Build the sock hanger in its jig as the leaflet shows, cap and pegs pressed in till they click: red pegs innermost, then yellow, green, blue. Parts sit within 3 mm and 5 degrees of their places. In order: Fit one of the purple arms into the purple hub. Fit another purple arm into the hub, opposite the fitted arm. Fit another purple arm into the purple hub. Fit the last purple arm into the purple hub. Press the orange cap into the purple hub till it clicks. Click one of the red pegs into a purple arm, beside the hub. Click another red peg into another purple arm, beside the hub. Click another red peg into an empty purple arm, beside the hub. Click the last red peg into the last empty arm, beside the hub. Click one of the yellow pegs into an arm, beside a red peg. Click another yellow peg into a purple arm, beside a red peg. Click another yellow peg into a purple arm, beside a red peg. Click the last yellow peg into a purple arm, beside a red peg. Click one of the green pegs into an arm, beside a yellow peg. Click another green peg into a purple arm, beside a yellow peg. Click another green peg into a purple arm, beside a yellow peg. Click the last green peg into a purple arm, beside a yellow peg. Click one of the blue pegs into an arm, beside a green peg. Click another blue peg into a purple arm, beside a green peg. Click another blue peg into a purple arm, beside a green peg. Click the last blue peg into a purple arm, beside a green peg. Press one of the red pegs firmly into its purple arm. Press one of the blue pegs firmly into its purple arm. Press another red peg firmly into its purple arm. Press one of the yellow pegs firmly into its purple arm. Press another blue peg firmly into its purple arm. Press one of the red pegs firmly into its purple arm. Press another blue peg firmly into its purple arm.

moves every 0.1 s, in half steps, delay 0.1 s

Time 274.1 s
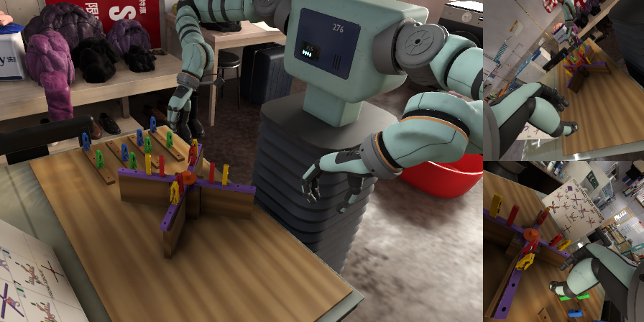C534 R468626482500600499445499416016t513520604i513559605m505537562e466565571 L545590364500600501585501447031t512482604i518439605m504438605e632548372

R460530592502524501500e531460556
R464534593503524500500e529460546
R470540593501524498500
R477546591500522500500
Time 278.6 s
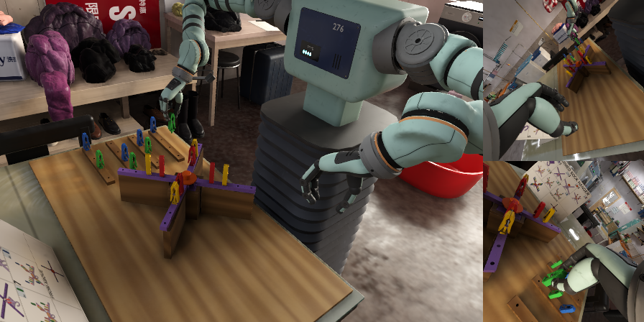C534 R461627498500600500433500426006t512526604i513551605m506537554e472554584 L545590364500600501585500447031t512482604i518439605m504438605e632548372

R542446418498478499500
R548450417498478499500
R555454418500476500500
R562460422500476500500
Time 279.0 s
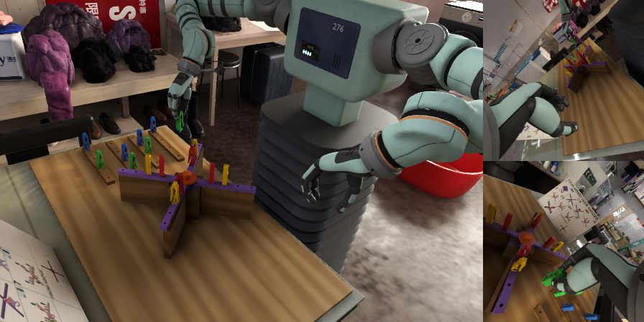C534 R471615479500600500446500416006t513526604i513551605m506537554e464560570 L545590364500600501585500447031t512482604i518439605m504438605e632548372

R568466424498476499500e472516404
R573474428498474499500
R579482430500474500500
R583492434500476500500
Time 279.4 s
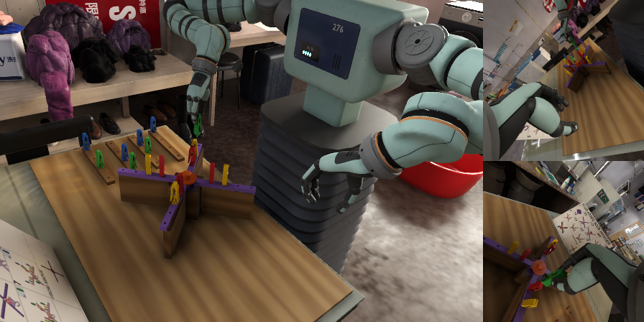C534 R485608461500600501464501407006t513526604i513551605m506537554e458564549 L545590364500600501585500447031t512482604i518439605m504438605e632548372

R585506438498476499500
R581528449498478499500
R576548458498480499500
R558568473498486499500
